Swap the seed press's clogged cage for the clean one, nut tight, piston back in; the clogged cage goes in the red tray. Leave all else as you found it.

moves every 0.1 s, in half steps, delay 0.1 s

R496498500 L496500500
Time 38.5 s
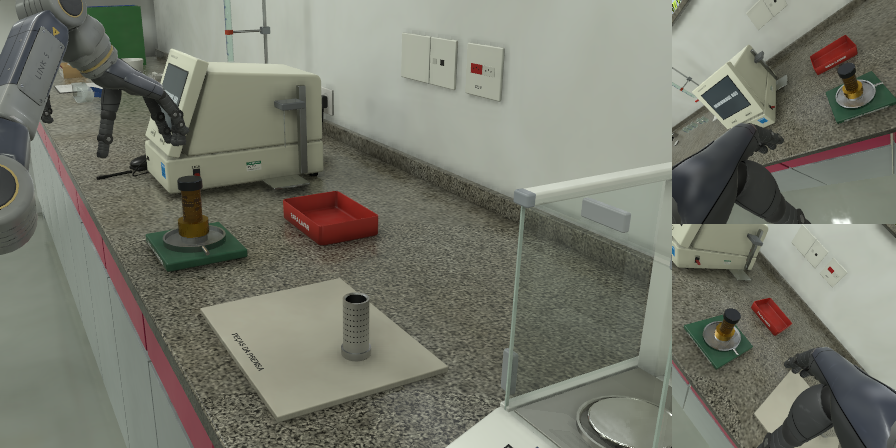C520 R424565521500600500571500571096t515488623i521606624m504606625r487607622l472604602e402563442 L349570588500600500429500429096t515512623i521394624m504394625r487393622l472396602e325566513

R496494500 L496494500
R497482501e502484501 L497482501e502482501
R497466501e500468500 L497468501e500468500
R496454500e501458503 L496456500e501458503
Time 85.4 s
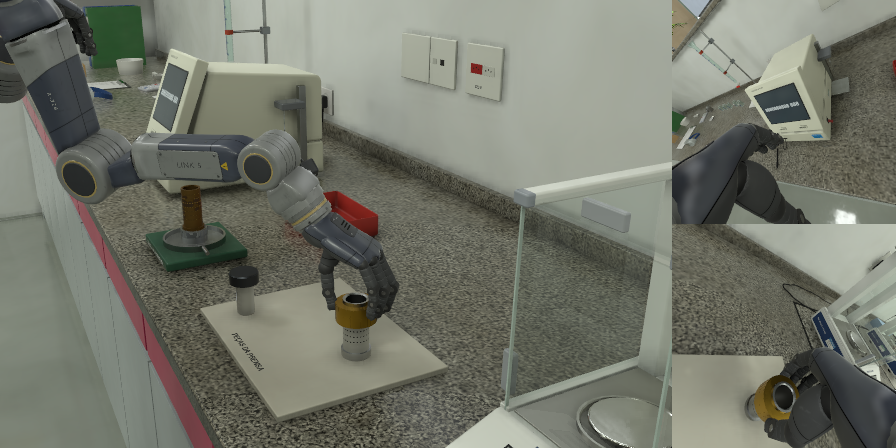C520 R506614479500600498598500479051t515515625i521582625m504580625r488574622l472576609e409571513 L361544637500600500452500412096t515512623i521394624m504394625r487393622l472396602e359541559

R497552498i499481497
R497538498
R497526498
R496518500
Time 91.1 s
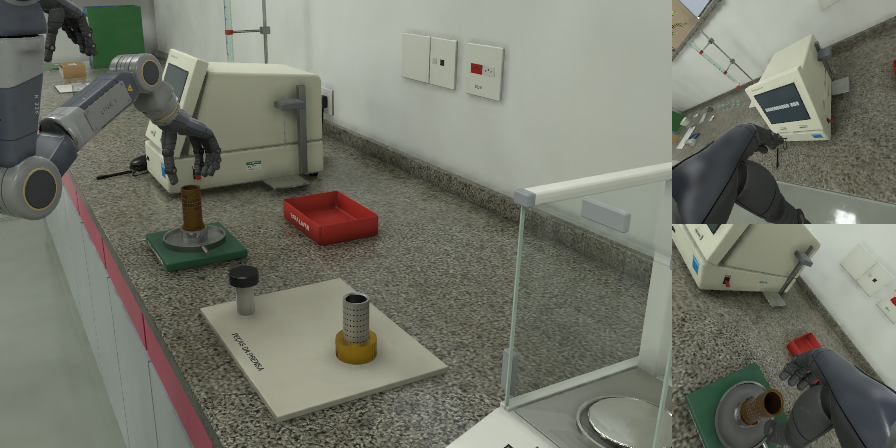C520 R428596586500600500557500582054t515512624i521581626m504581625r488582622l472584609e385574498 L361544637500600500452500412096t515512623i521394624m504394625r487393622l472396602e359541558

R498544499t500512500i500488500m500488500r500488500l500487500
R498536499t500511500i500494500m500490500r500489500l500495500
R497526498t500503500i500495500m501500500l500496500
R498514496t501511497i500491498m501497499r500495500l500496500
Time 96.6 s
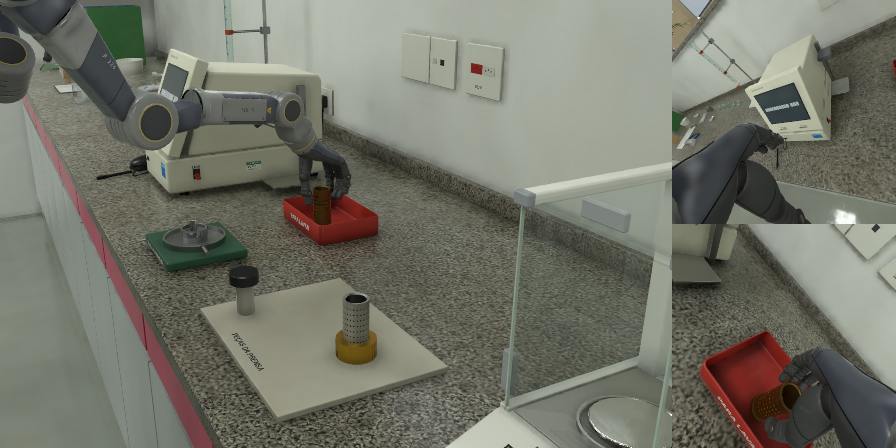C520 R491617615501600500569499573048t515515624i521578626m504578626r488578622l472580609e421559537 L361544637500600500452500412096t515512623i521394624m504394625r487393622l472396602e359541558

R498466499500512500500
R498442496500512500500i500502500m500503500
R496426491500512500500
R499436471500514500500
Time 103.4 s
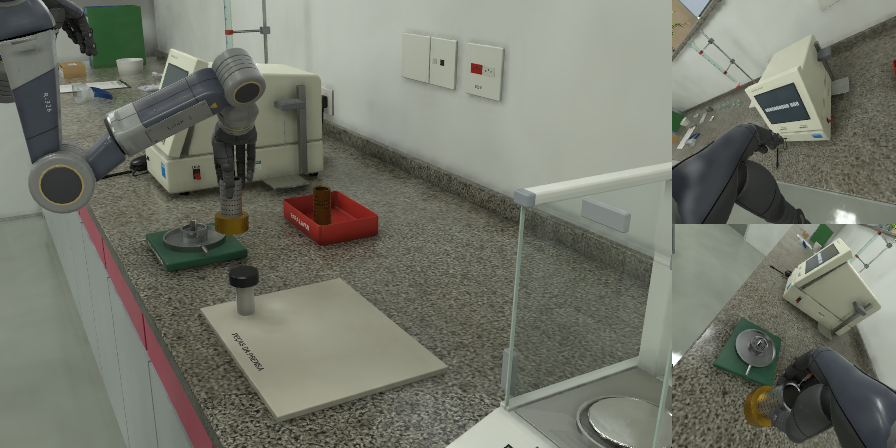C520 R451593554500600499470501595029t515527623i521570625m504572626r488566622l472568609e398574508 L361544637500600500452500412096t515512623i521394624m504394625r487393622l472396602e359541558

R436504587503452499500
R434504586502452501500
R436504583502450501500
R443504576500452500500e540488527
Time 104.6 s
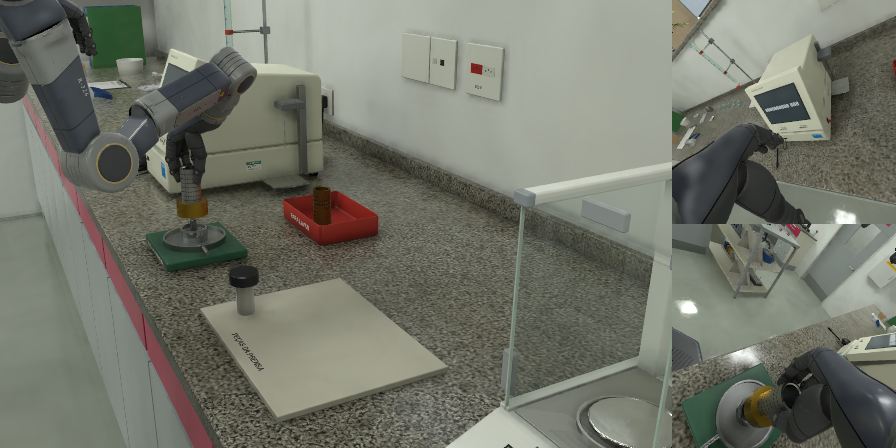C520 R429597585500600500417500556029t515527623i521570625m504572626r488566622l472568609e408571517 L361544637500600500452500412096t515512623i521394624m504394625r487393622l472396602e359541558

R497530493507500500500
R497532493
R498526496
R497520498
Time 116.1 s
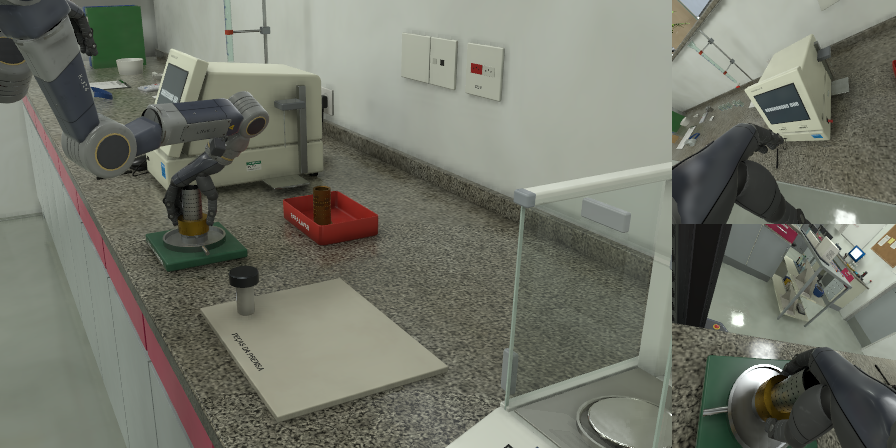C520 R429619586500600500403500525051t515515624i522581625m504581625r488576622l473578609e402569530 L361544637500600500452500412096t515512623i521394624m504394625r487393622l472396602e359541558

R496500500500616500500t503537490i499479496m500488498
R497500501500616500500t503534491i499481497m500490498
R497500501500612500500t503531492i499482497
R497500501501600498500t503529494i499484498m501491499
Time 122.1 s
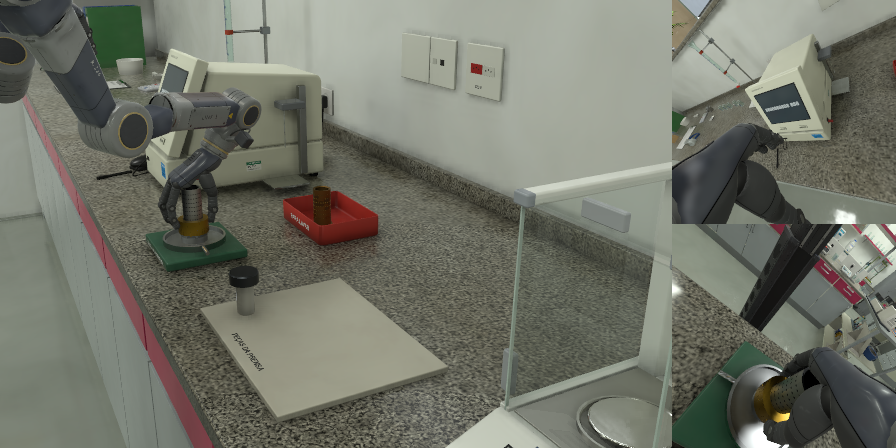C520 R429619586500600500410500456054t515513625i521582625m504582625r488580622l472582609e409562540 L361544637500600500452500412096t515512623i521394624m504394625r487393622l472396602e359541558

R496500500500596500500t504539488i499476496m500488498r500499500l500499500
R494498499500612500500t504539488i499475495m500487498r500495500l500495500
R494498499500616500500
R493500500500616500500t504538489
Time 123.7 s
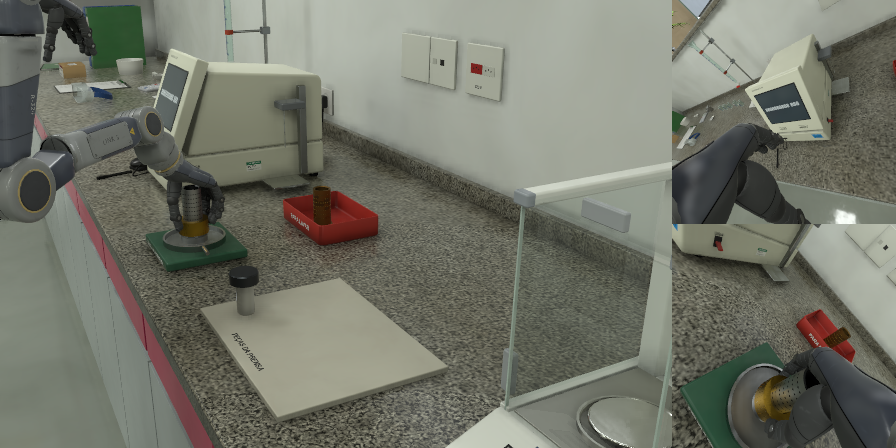C520 R429619586499600499571501570051t515514624i521581625m504580625r488575622l472577609e385574493 L361544637500600500452500412096t515512623i521394624m504394625r487393622l472396602e359541559

R500500500500600500500
R500500500500610500500
R500500500498614499500t504534491
R500500500498614499500t503533492i498480497m500491499
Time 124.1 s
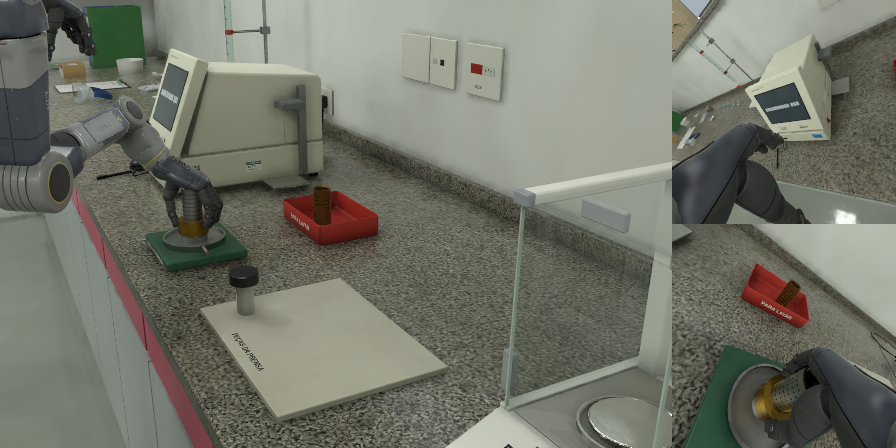C520 R429619586500600501600500502051t515514624i522581625m504580625r488575622l472577609e388575507 L360544637500600500452500412096t515512623i521394624m504394625r487393622l472396602e359541558

R501500498500614500500t503531492i498481497e496474616
R501500498499614502500t504530493i498482497
R499500497499614502500t505529494i499483498m501492499
R499500497502606501500t504528494
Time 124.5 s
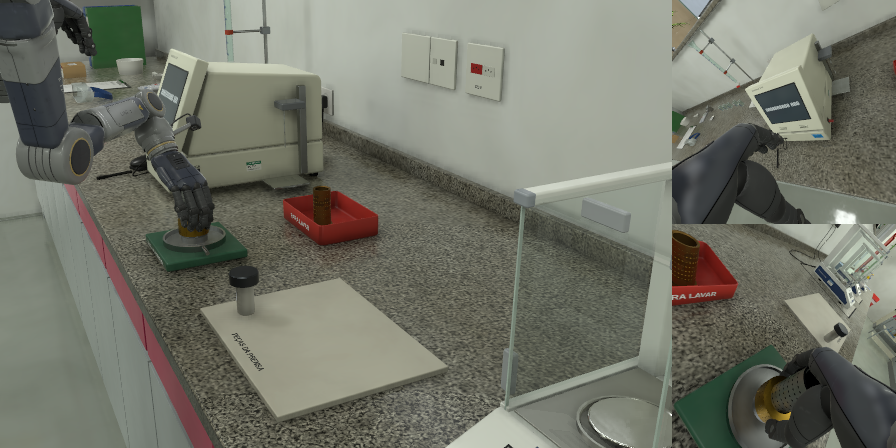C520 R429619586500600500566500425051t514514624i521581625m504580625r488575622l472577609e388569532 L360544638500600500452500412096t515512623i521394624m504394625r487393622l472396602e359541558

R499500497502582501500
R499500497499556502500t502517498i499490499m501495499
R499500497501532503500t500503500i500498500m500499500
R498500496502512501500t500499500i500501500m500501500r500501500l500501500
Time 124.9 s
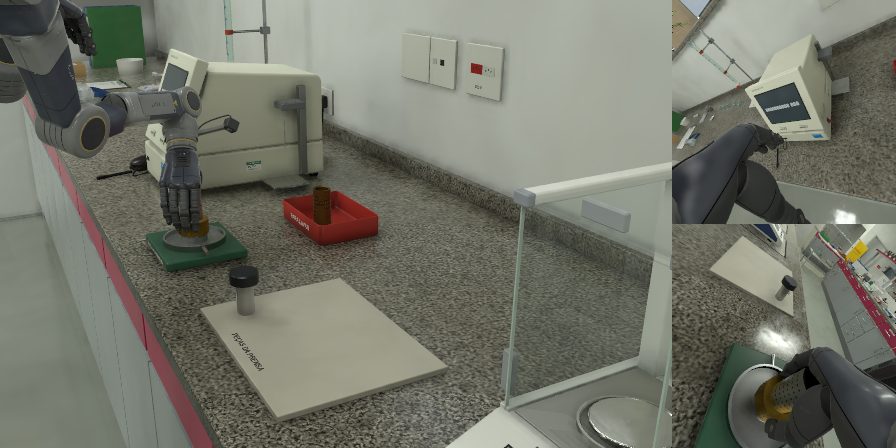C520 R429619586500600499509499400052t515514624i521581625m504581626r488575622l472577609e391562546 L361544637500600500452500412096t515512623i521394624m504394625r487393622l472396602e359541558

Rt500498500i500503500m500503500r500503500l500503500
Rt501497500i500504500m500504500r500505500l500505500
Rt501493500i500506500m500506500r500509500l500509500
R498498499i500503500m500503500r500509500l500509500
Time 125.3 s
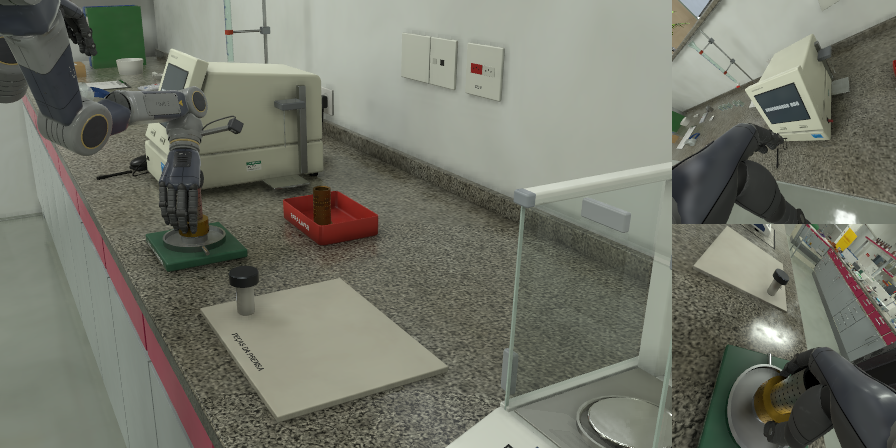C520 R429620586500600500504500400058t515511625i521584626m504584626r488578622l472580609e391562546 L361544637500600500452500412096t515512623i521394624m504394625r487393622l472396602e359541558

R498498499500494500500t500498500i500499500m500501500
R498498499500476500500m500499500
R499498497500448500500t500502500i500499500
R499498497501416498500
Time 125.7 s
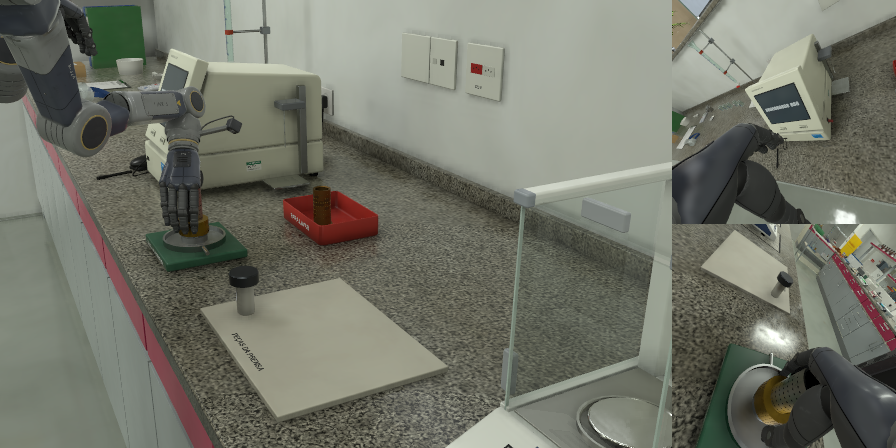C520 R429619586500600500512500401065t515506625i521586626m504586626r487586622l472589609e390563545 L361544637500600500452500412096t515512623i521394624m504394625r487393622l472396602e359541558

R498500499503396499500
R497500498500388500500
R499500497500386500500
R499500497500386500500
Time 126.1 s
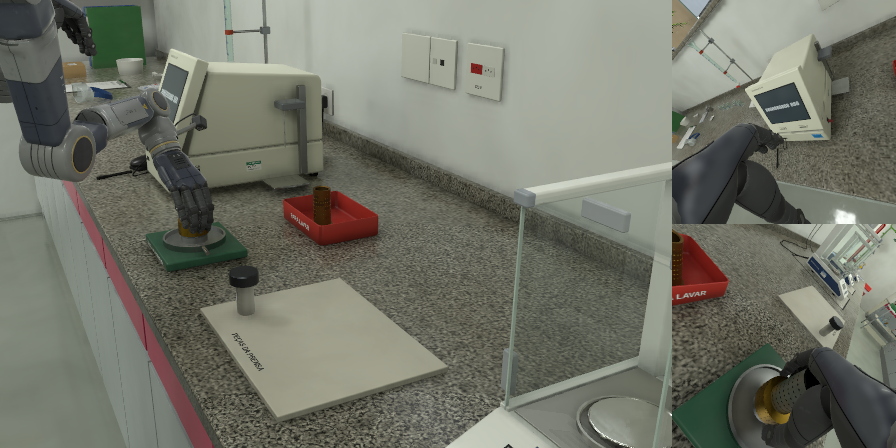C520 R429619586500600500576500435064t515507625i521586626m504586626r488586622l472589609e388571528 L360544637500600500452500412096t515512623i521394624m504394625r487393622l472396602e359541558

R498500499500386500500
R498500499500386500500
R498498499502392501500
R498498499502404501500
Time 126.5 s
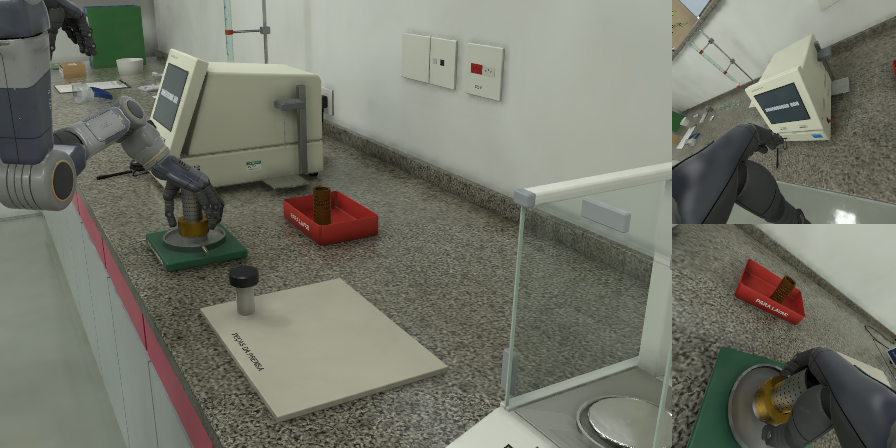C520 R429620586500600499598501518064t515507625i521586626m504586626r488586622l472589609e388575504 L361544637500600500452500412096t515512623i521394624m504394625r487393622l472396602e359540558

R501498498503412499500
R501500498503418499500
R501500498501424498500
R501500498500428500500
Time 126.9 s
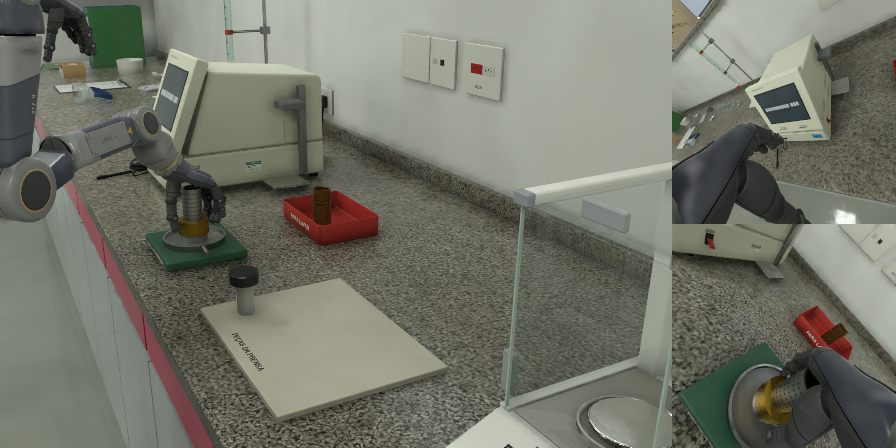C520 R428619586500600500564500577064t515507625i521586626m504586626r488586622l472589609e385573492 L361544637500600500452500412096t515512623i521394624m504394625r487393622l472396602e359540558

R501500498500426500500
R500498500500422500500
R498498499502420501500
R497498501502412501500
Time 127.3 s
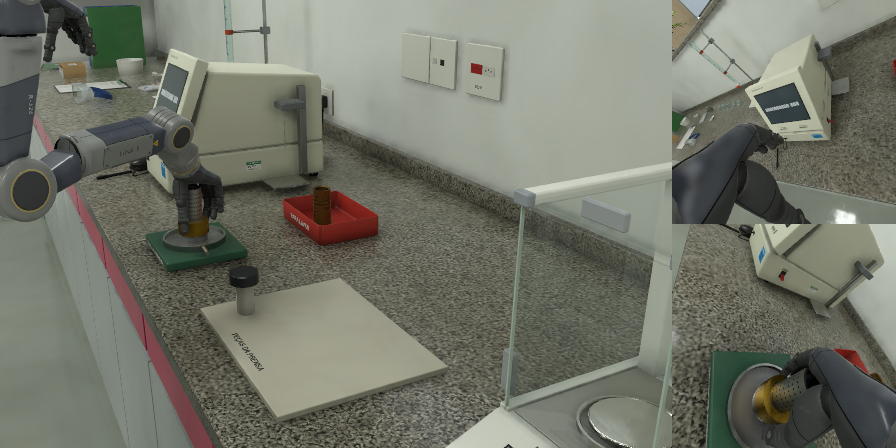C520 R429620586500600499512501599064t515507625i521586626m504586626r488586622l472589609e384574497 L361544637500600500452500412096t515512623i521394624m504394625r487393622l472396602e359541558

R497498501501400498500
R497498501501392498500
R498500499500388500500
R498498499500386500500
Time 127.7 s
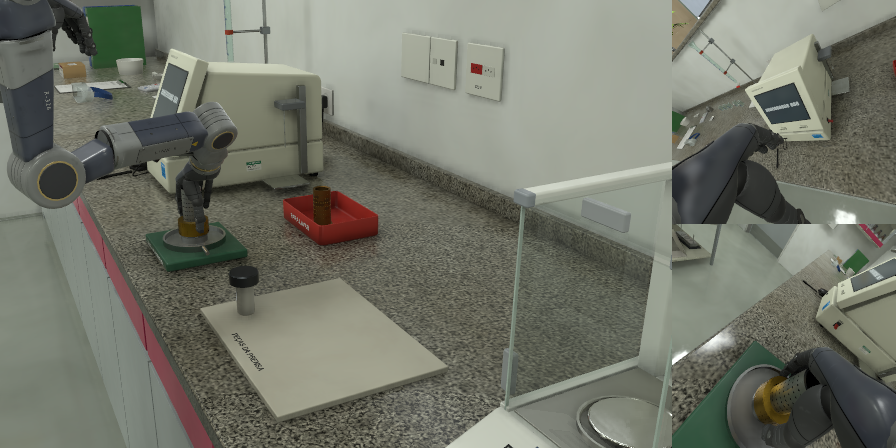C520 R429620586500600500442500581064t515507625i521586626m504586626r488586622l472589609e391574516 L361544637500600500452500412096t515512623i521394624m504394625r487393622l472396602e359541558

R498498496500384500500
R498498496498384499500
R499498497499386497500
R499498497500402500500t500508500i500492500m500491500r500492500l500491500
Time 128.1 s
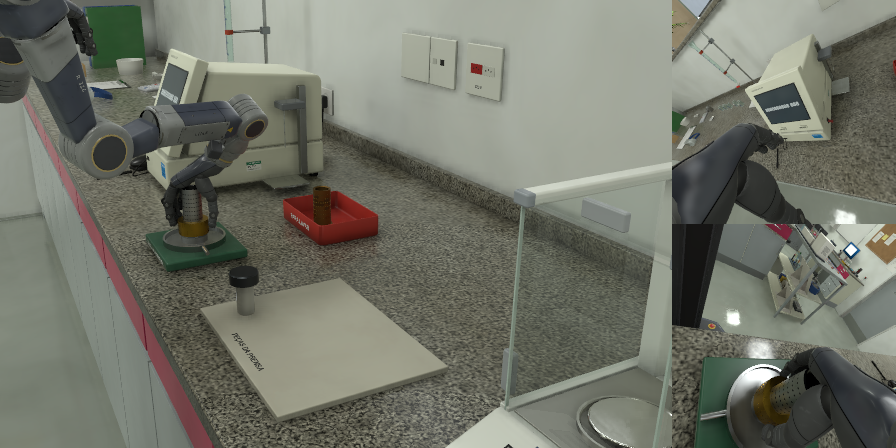C520 R429620586500600500400500507064t515507625i521586626m504586626r488586622l472589609e405567533 L361544637500600500452500412096t515512623i521394624m504394625r487393622l472396602e359541558

R498498499500430500500t500511500i500489500m500489500r500489500l500488500e517476537
Rt500503500i500499500m500499500r500494499l500495500
R498498499500512500500t500514498i499493499m501498499r500498499l500499500
R498500499500550500500t501530494i499485498m501494498l500501500
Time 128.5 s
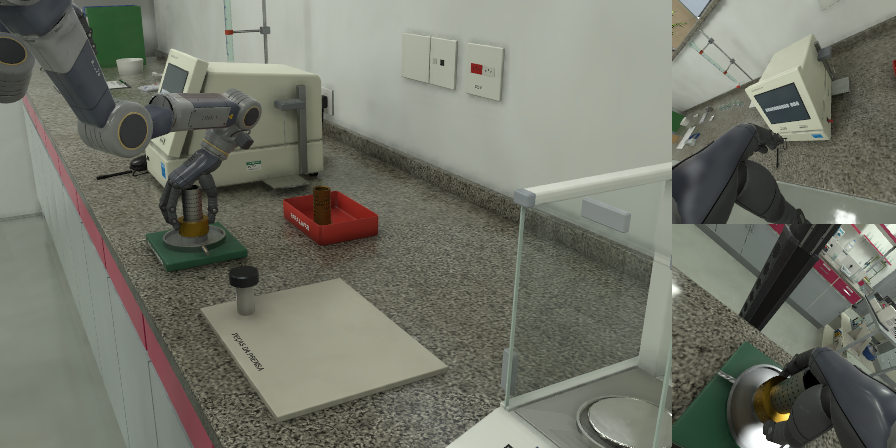C520 R429619586500600500411500455054t516512625i521582626m504580626r488577622l472579609e409562540 L361544637500600500452500412096t515512623i521394624m504394625r487393622l472396602e359541558

R497500498500582500500t503539489i499479496m500490497
R497500498500600500500t503537490
R494500499500606500500t504539488i499475495m500486497r500496500l500496500
R494498499498606499500
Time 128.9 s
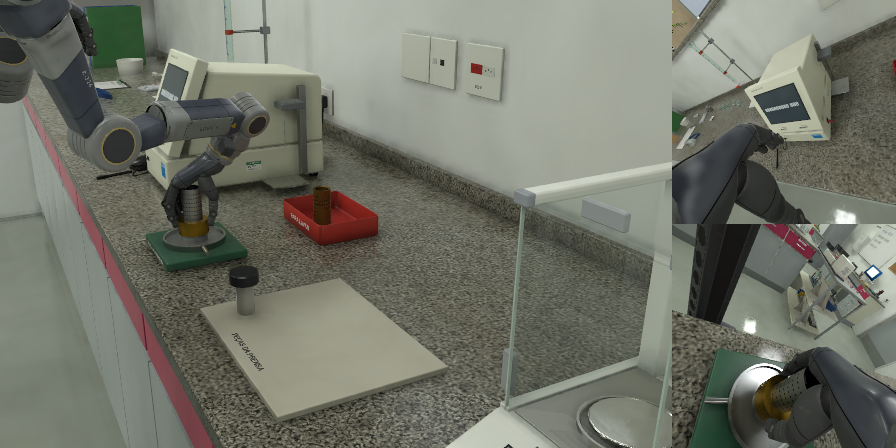C520 R429620586499600500400499509051t515515624i521582625m504581625r488578621l472580609e404567533 L361544637500600500452500412096t515512623i521394624m504394625r487393622l472396602e359541558

R496500500498606499500t504538489i499476496
R496500500501606498500t504535490i499477496m501488498
R496500500501606498500t503533492i499479497m501489498
R496500500500602500500t503530493i499482497m500490498
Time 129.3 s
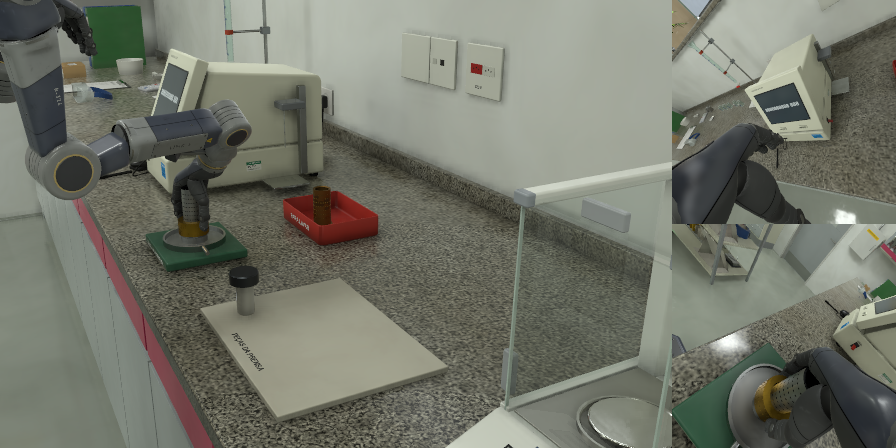C520 R429620586500600500438500578051t515515625i521581625m504580625r488574621l472576609e392573518 L361544637500600500452500412096t515512623i521394624m504394625r487393622l472396602e359541558

R497500501500596500500t503527494
R497500501499590497500t503525495i499483498m500491499
R497500501499582497500t503524495i499484498
R497500501500578500500t502524495
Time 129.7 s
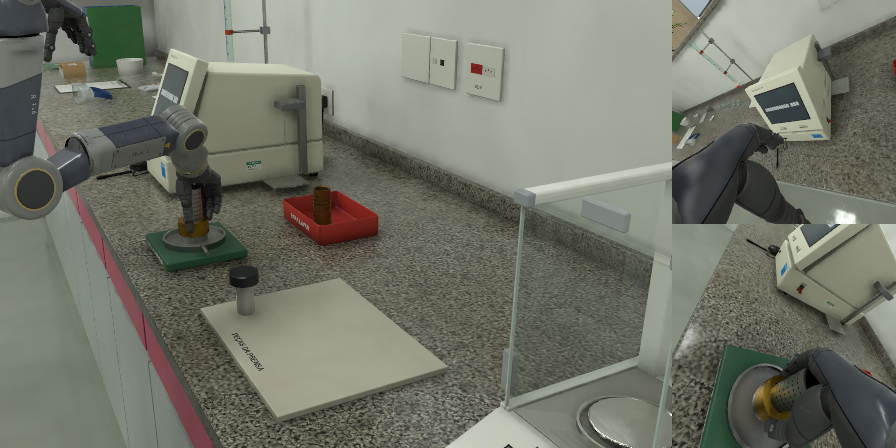C520 R429620586500600499507501600051t515514625i521581625m503580625r488574621l472576609e385574498 L361544637500600500452500412096t515512623i521394624m504394625r487393622l472396602e359541558

R497500501500576500500t502526495m501492498
R497500501500576500500t502528494i500482498m501491498
R497500501500576500500t502530493i500482497
R498500499500582500500t503531493i500482497
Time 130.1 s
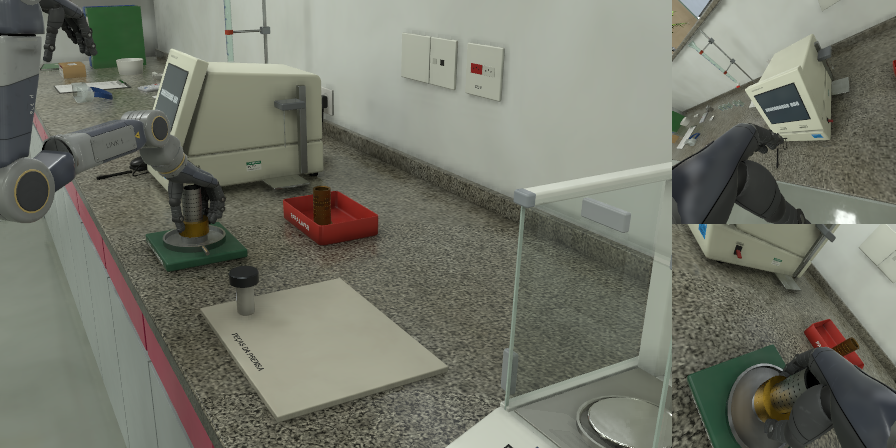C520 R429620586500600500561500579051t515514624i521581625m504579625r488574621l472576609e385573492 L361544637500600500452500412096t515512623i521394624m504394625r487393622l472396602e359541558

R498500499500592500500i499482497
R500500500499598502500
R500500500497596501500
R500500500497590501500
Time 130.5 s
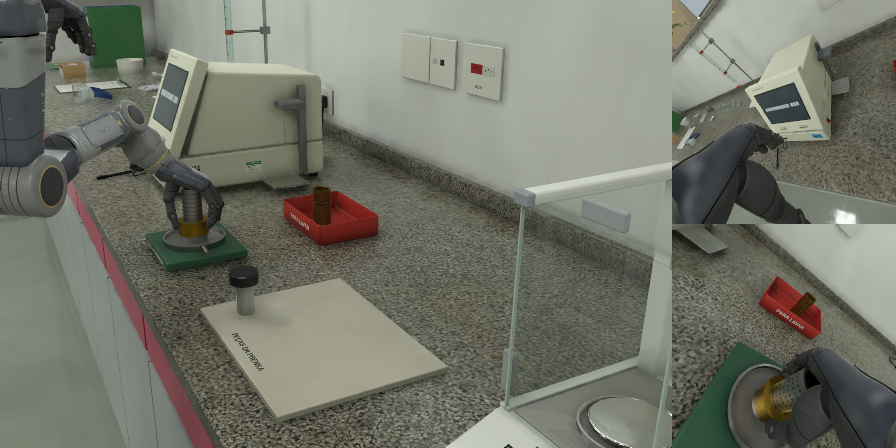C520 R429620586500600501597500524051t514514624i521581625m504580625r488574621l472576609e387574501 L361544637500600500452500412096t515512623i521394624m504394625r487393622l472396602e359541558

R499500497499582502500t507530493
R500500496499574502500
R500498496497566501500t511528494i498484498
R499498497499550502500t515528495
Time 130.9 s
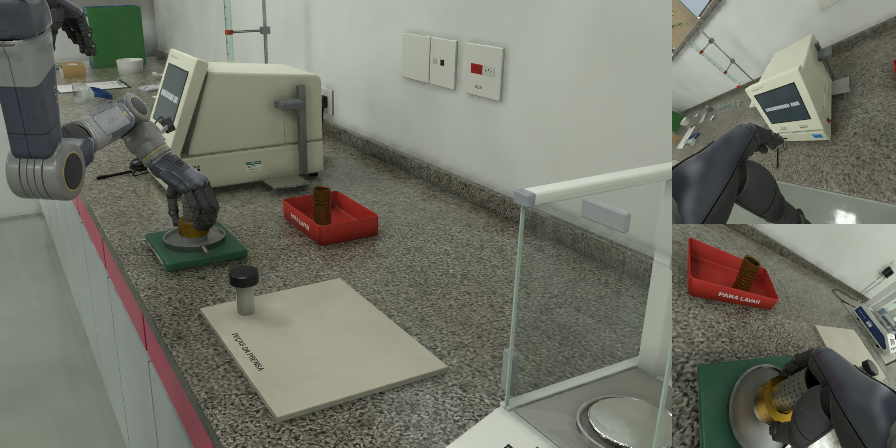C520 R429620586501600501593500464051t507515624i523580625m504580626r488574621l472576609e389573518 L360544637500600500452500412096t515512623i521394624m504394625r487393622l472396602e359541558

R498498499499526502500t519527495
Rt520526495m499492498
Rt520524496i498485498m499493499
Rt520524496m499494499
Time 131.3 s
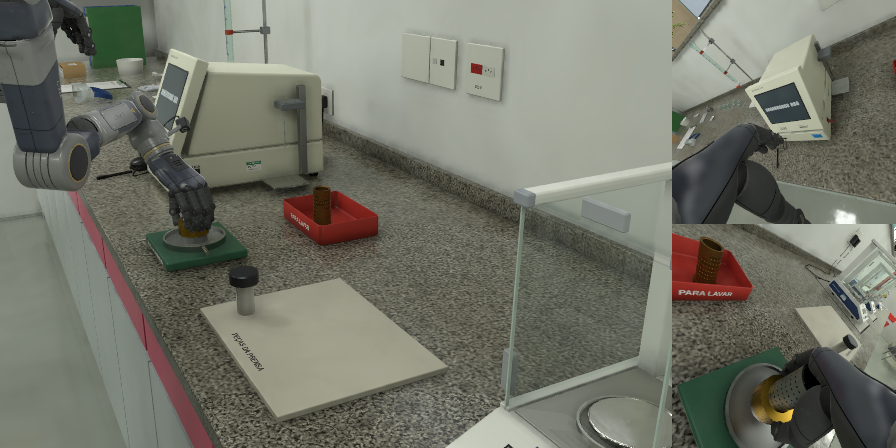C520 R428620585501600500584499445049t507515624i522580626m504578625r488574621l472576609e389572524 L360544637500600500452500412096t515512623i521394624m504394625r487393622l472396602e359541558

R504498505501510503500t519523496i498486498e494496517
R504498505502524501500m500495499
R503498507502534501500t518523496
R503498507502538501500
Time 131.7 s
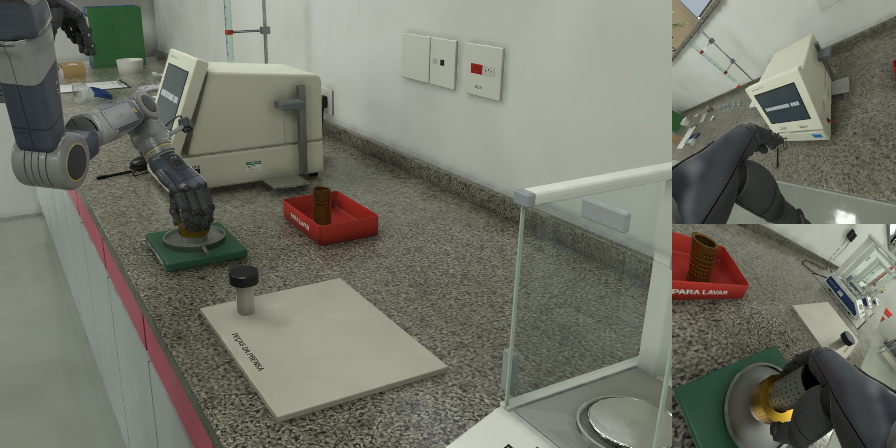C520 R428620585500600500580499440049t508515624i522580625m503577625r488574621l472576609e388572526 L360544637500600500452500412096t515512623i521394624m504394625r487393622l472396602e359541558

R502498501499532502500t514526495i497484498
R500498500499518502500t515530493i497482497m501492498
Rt508532492i498481497m501490498
Rt506533491i498480496
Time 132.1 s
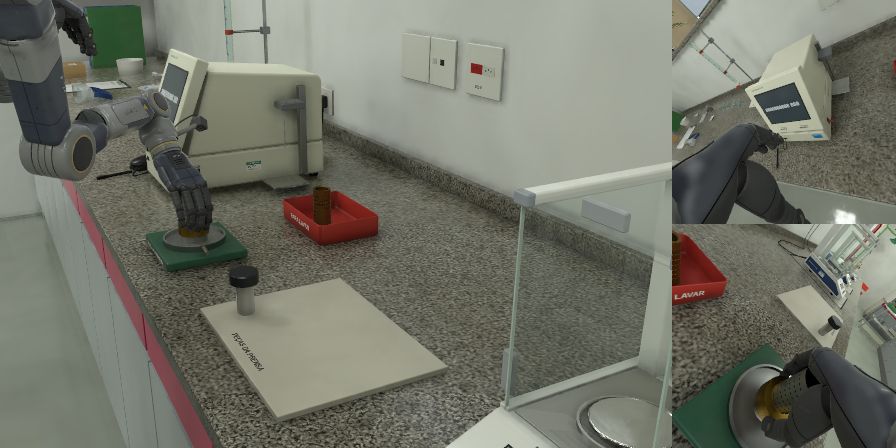C520 R429620586500600500567500426051t520514625i521581625m502580626r488574621l472576609e388570532 L361544638500600500452500412096t515512623i521394624m504394625r487393622l472396602e359541559

R498498496t505533491
R498498496500504500500m501489498
Rt503526494i498484497m501491498
R498498496500500500500t502510499i499494500m501497500
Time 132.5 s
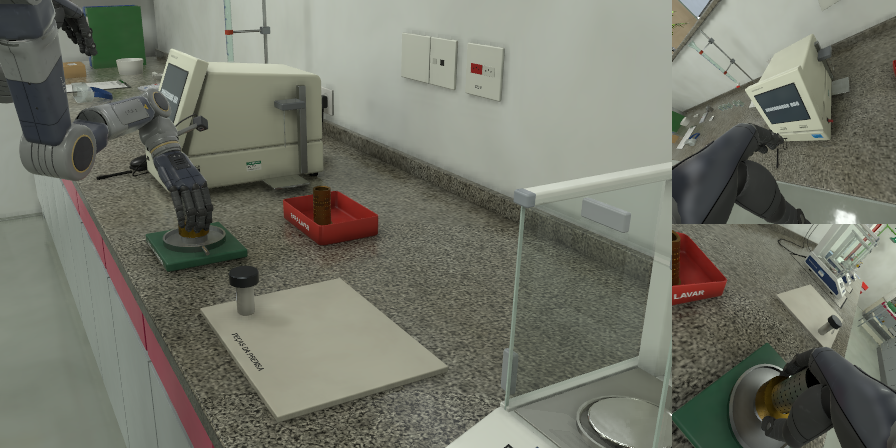C520 R429620586500600500567500426051t519515624i521581625m502580626r488574621l472576609e388570532 L361544637500600500452500412096t515512623i521394624m504394625r487393622l472396602e359541558

R498498496500498500500t501499500i500501500m500501500r500501500l500501500
Rt501498500i500502500m500502500r500502500l500502500
Rt500498500i500503500m500503500r500504500l500504500
Rt500497500i500504500m500504500r500505500l500505500
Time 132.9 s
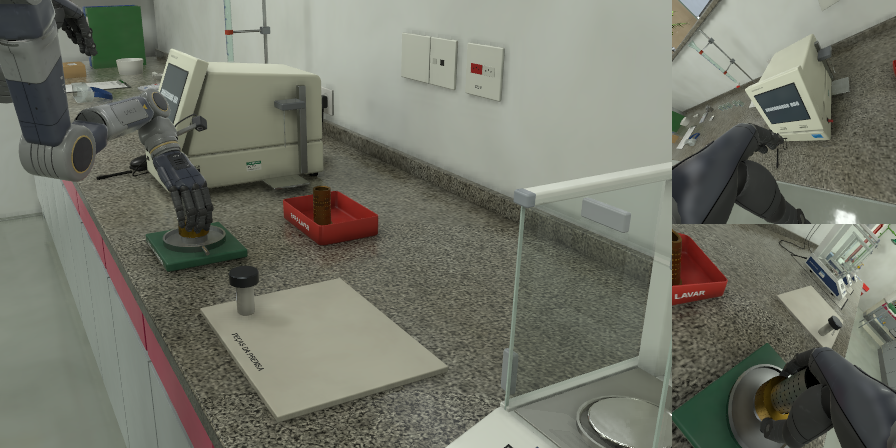C520 R429620586500600500568500426055t520512625i521583625m502581626r487575621l472577609e388570531 L361544637500600500452500412096t515512623i521394624m504394625r487393622l472396602e359541558

Rt497492500i500507500m501506500r500512500l500512500
Rt496494500i500503500m501504500
R499496497500498500500t496498500i500499500m501501500r500506500l501504499
R499486497500492500500l501500500
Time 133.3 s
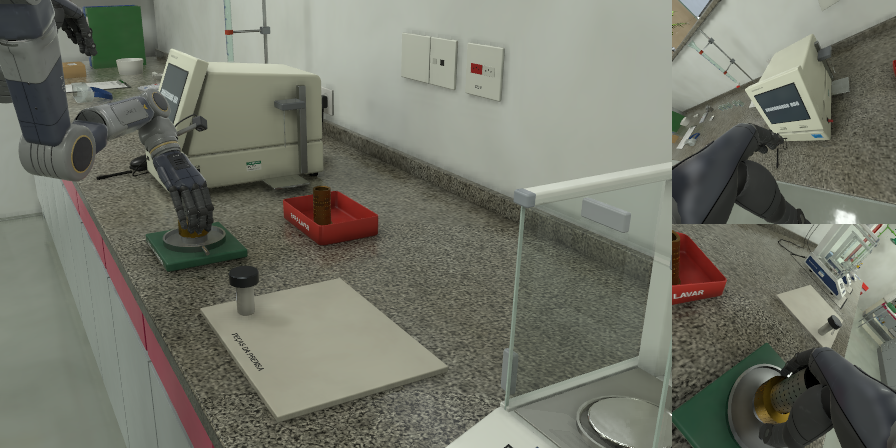C520 R429620586500600500567500426067t518506625i521589626m503587626r487586621l472589609e388570531 L361544637500600500452500412096t515512623i521394624m504394625r487393622l472396602e359541558

R498472499500486500500t499502500m501499500
R498446499502482501500
R498424499500480500500
R498412499500480500500
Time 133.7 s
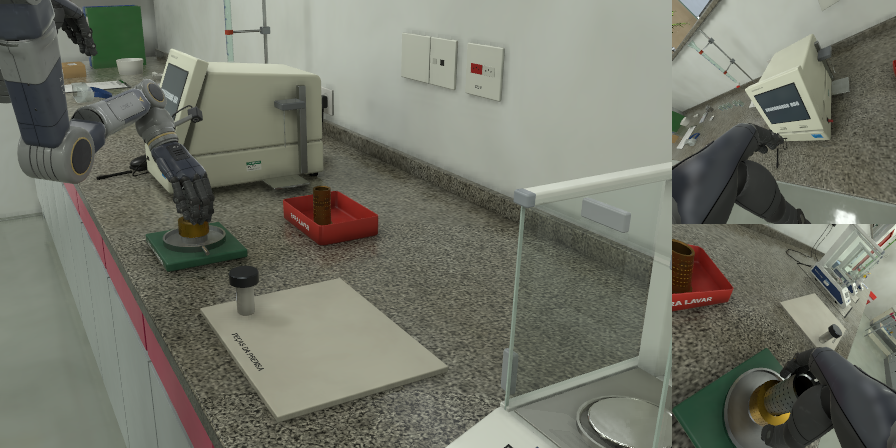C520 R429613586500600500574500433064t516507625i521586626m504586626r487587621l473589609e388571529 L361544637500600500452500412096t515512623i521394624m504394625r487393622l472396602e359541558

R498412499500478500500e487496509
R501428491500478500500e479498503
R506448480500480500500e486502492
R517474458500480500500
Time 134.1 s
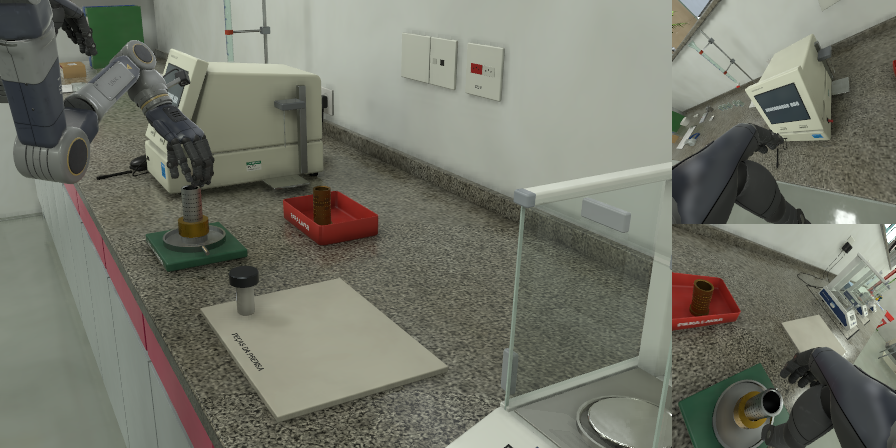C520 R429595586499600500584501446064t516507625i521586626m504586626r487587621l473589609e386570529 L361544637500600500452500412096t515512623i521394624m504394625r487393622l472396602e359541558

R528494437501478498500
R535510421501480498500
R541518412500480500500
R541520408498480499500
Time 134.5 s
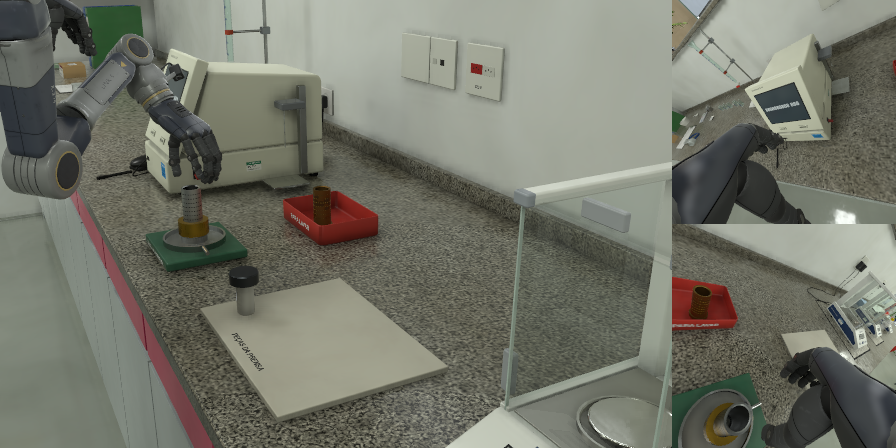C520 R435593573500600501592500460064t516507625i521586626m504586626r487587621l473589609e387574516 L360544637500600500452500412096t515512623i521394624m504394625r487393622l472396602e359541558

R539520407498480499500
R540520409500480500500
R540520409500480500500
R538520408501478498500
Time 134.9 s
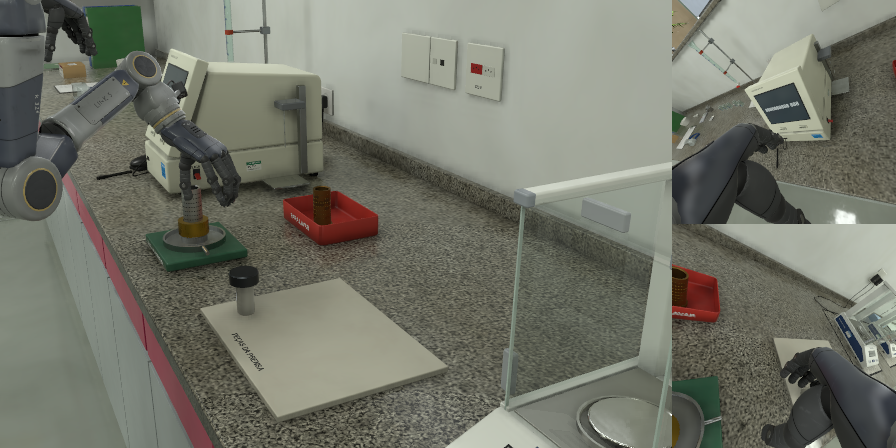C520 R445597553499600500597501475064t516507625i521586626m504586626r487587621l473589609e385574493 L361544637500600500452500412096t515512623i521394624m504394625r487393622l472396602e359541558

R538520408501478498500
R540520409500480500500e475468423
R540518409500480500500
R537518415501480498500
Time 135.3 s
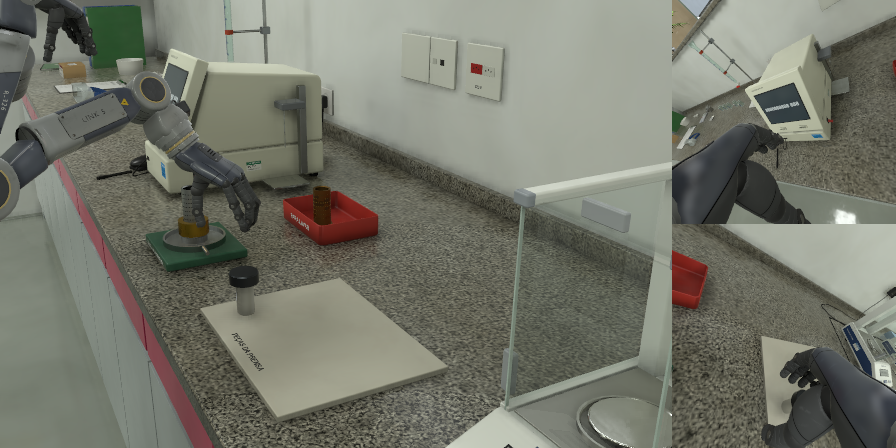C520 R454602532499600500600501492064t516507625i521586626m504586626r487587621l473589609e380567474 L361544637500600500452500412096t515512623i521394624m504394625r487393622l472396602e359540558

R533520421501480498500
R524520442500482500500
R513516464500484500500
R506508483501490498500
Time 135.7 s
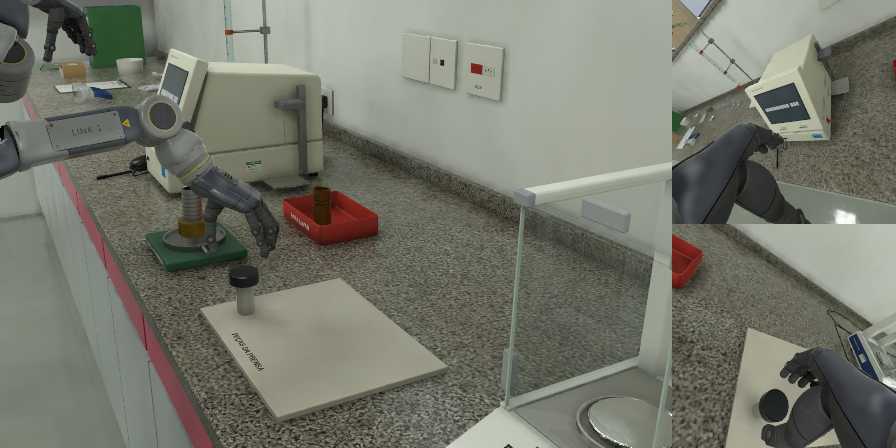C520 R462607516499600500600501507064t516507625i521586626m504586626r487587621l473589609e375561463 L361544637500600500452500412096t515512623i521394624m504394625r487393622l472396602e359540558

hold
hold
R496498500
R496500500t499502500i500497500m500496500r500496500l500498500
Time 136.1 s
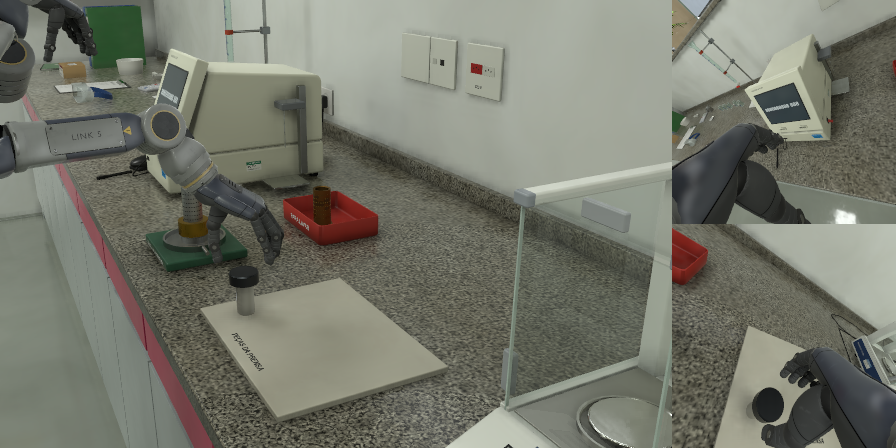C520 R463608514500600500599500512064t516507625i521586626m504586626r487587621l473589609e375559460 L361544637500600500452500412096t515512623i521394624m504394625r487393622l472396602e359540559

R496518500t499511500i500489500m500488500r500488500l500490500
R496538500i500488500m500488500r500488500l500490500e503500499
R496542500t500510500i500490500m500494500r500493500l500490499
R496536500t500503500m500495500r500495500l500497500
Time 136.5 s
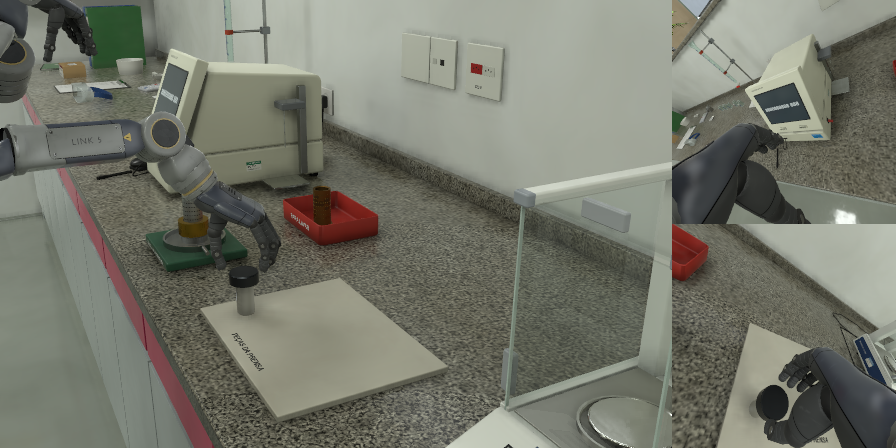C520 R462612514500600500599500511046t515515625i521577626m504576626r487577621l473580610e375559460 L361544637500600500452500412096t515512623i521394624m504394625r487393622l472396602e359541558

R496524500t500503499m500498499r500494500l500495500
Rt501518496i499489498m500493498r500494500l500495500
Rt503533491i499482496m500490497
Rt503534490i499481495m500489497
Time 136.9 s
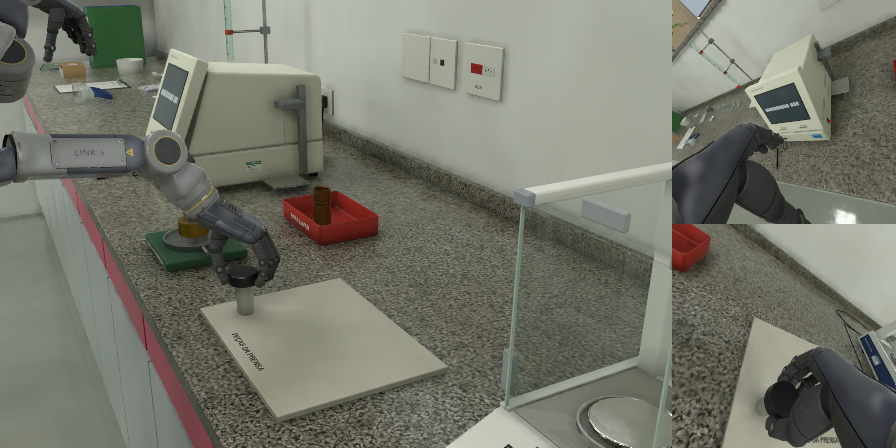C520 R462618514500600501599500512042t515518624i522574626m504575625r487570621l473573609e375559461 L361544637500600500452500412096t515512623i521394624m504394625r487393622l472396602e359541559

Ri499480495
Rt503533489i499479494
R497498501t502532490i499480495
R491486511498494499500t502530491i499481495m501489497
R486468527500488500500t502527492i499482495
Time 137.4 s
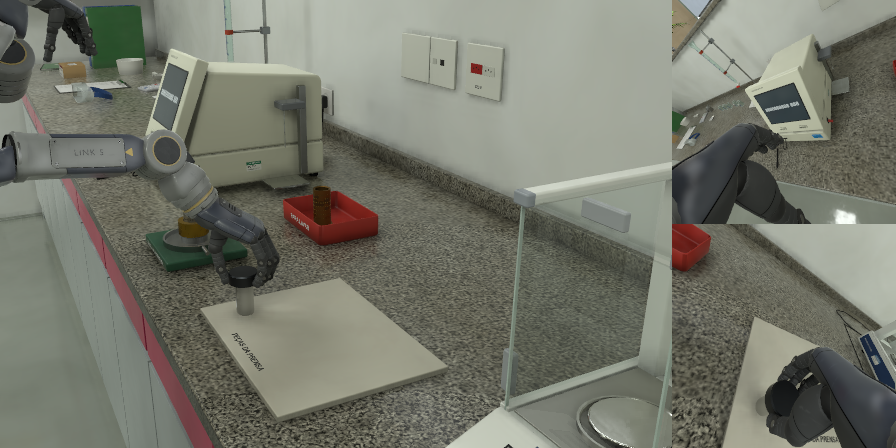C520 R462617514500600500599500512040t515520624i521574626m503575626r487568621l473571609e375559461 L361544637500600500452500412096t515512623i521394624m504394625r487393622l472396602e359541558

R476444549500486500500t502525493i499484496m501490497
R466428566500486500500t502523494i499485496m501491497
R461420577501486498500t502522495i499486497
R460424579500486500500t501521495e529524530
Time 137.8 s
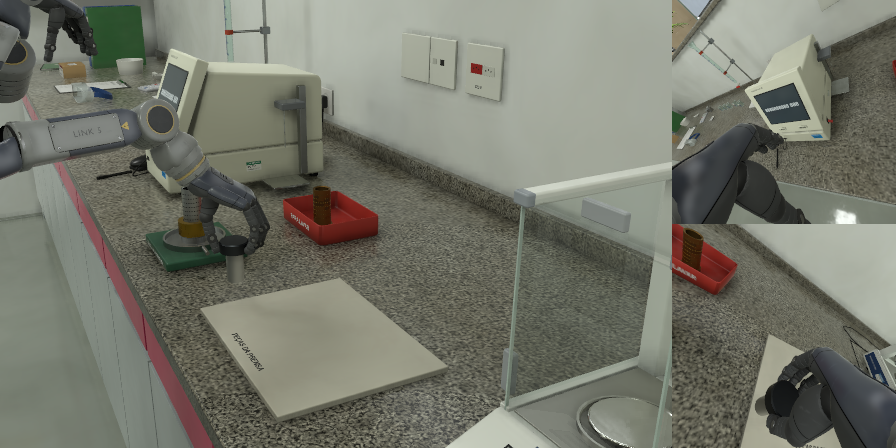C520 R457606526500600500597500522040t515519624i521574625m504575626r487568621l473571609e377560461 L361544637500600500452500412096t515512623i521394624m504394625r487393622l472396602e359541559

R461428577500486500500
R461430577500488500500t501523495
R461430577500488500500t502526493i499484496
R460432579500486500500t502528492i499483496m500490497
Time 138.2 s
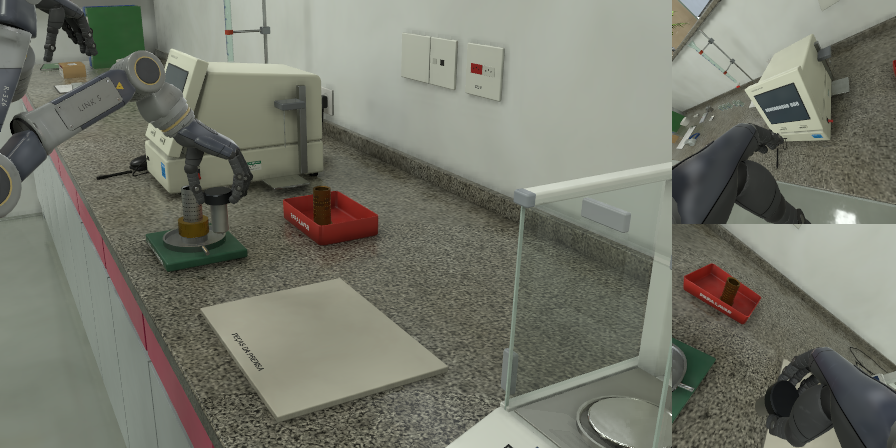C520 R449590544500600500595500532041t515519624i521574625m504575625r487568621l473571609e383566471 L361544637500600500452500412096t515512623i521394624m504394625r487393622l472396602e359540558

R457442584500486500500t502531491i499480495m500487497r500499500l500498500
R454456589500484500500r500497500l500496500
R453478594500484500500
R452498595500484500500
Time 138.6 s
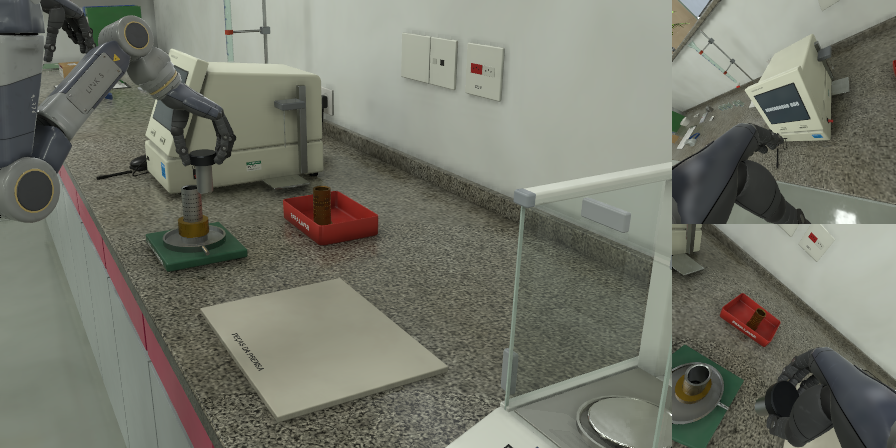C520 R440580563500600500591500543040t514519624i521574625m504574626r487567621l473568609e386573493 L361544637500600500452500412096t515512623i521394624m504394625r487393622l472396602e359540558

R453508591502484501500t503528492i499482496
R457510584503484499500t502527493i499483496m501488497
R467508564501484498500t502526493m501489497
R477506540500486500500t502524494i499484496
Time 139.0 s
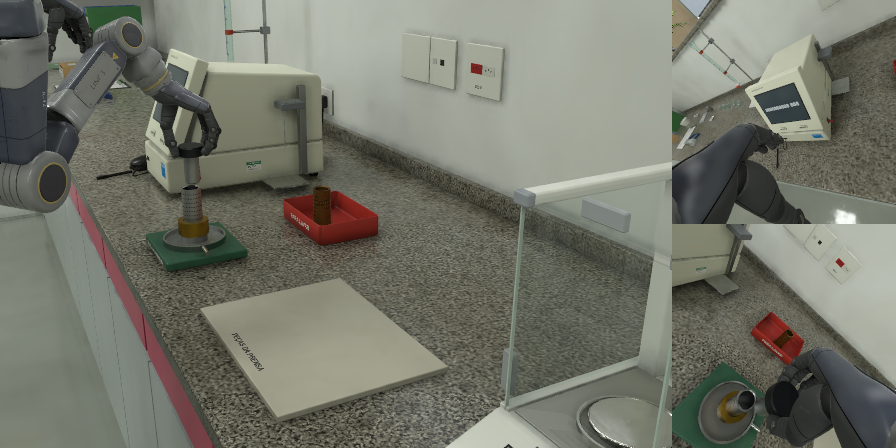C520 R430582583500600500585500553040t515519624i521574626m504574626r488565621l473567609e385574506 L361544637500600500452500412096t515512623i521394624m504394625r487393622l472396602e359541558

R489502517502492501500t502523495i499485497
hold
Rt501522495m500490497
Rt501522495i500486497
